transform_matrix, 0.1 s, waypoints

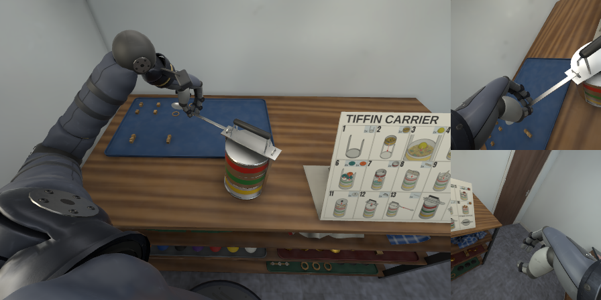R 208 -550 323, 35 -1 -94, 80 -52 30, 26, tips 15 26 124, 24 67 125, 6 67 125, -10 40 66, -21 39 59. L 462 345 200, 2 3 -100, -99 11 -2, 5, tips 15 -37 125, 24 -57 125, 6 -57 125, -10 -43 56, -22 -42 50. Head 30 49. Camera 118 39 542, 57 33 -75, 50 -87 0
right matrix: 0.494 0.796 0.349 0.208 0.852 -0.523 -0.013 -0.550 0.172 0.304 -0.937 0.323; gripper: 0.026; thumb: 0.015 0.026 0.124; index: 0.024 0.067 0.125; middle: 0.006 0.067 0.125; ring: -0.010 0.040 0.066; little: -0.021 0.039 0.059
left matrix: -0.111 -0.994 0.024 0.462 -0.993 0.112 0.026 0.345 -0.029 -0.021 -0.999 0.200; gripper: 0.005; thumb: 0.015 -0.037 0.125; index: 0.024 -0.057 0.125; middle: 0.006 -0.057 0.125; ring: -0.010 -0.043 0.056; little: -0.022 -0.042 0.050
head: 0.521 0.848

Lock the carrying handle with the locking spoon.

right matrix: 0.495 0.796 0.349 0.208 0.852 -0.524 -0.014 -0.550 0.172 0.304 -0.937 0.323; thumb: 0.015 0.025 0.124; index: 0.024 0.066 0.125; middle: 0.006 0.067 0.126
left matrix: -0.111 -0.994 0.023 0.461 -0.993 0.112 0.025 0.340 -0.028 -0.021 -0.999 0.201; gripper: 0.000; thumb: 0.016 -0.046 0.122; index: 0.023 -0.052 0.124; middle: 0.006 -0.053 0.123; ring: -0.010 -0.042 0.056; little: -0.021 -0.041 0.051
head: 0.523 0.845
